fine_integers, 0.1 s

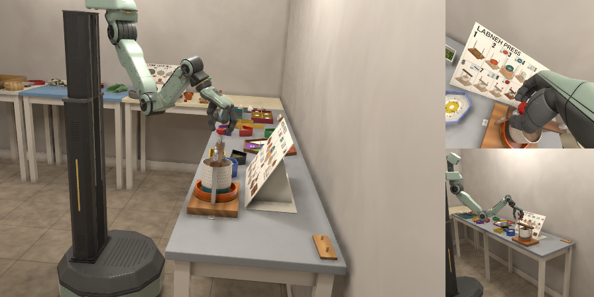R 594 -422 256, -1 0 -100, 96 -27 -1, 40, tips 19 28 149, 31 84 150, 9 90 151, -14 48 80. Base. Camera 674 -1939 632, -4 96 -29, 100 6 5
59416,-42197,25626,-25019,-18917,110,4015,1943,2792,14860,3067,8421,14972,894,9013,15114,-1356,4849,7979,0,0,0

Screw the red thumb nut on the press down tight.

58715,-44698,25788,-24496,-19716,3,3905,1920,2767,14862,3083,8385,14961,789,8615,15017,-1355,4848,7989,0,0,0
